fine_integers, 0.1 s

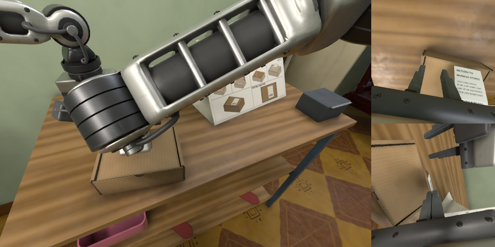R 396 101 177, 73 14 -67, 66 13 74, 0. L 446 209 143, 0 0 -100, 19 -98 0, 34. Base. Head 0 42. Camera 123 0 413, 74 0 -67, 0 -100 0
39637,10093,17690,15726,19126,8542,18,44570,20914,14326,31256,3005,-73,3383,0,0,0,-19,7338

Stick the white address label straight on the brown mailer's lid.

38837,9994,16390,15720,19131,8542,29,44666,18613,14226,31263,2986,-74,3383,0,-5,-5,-24,7338
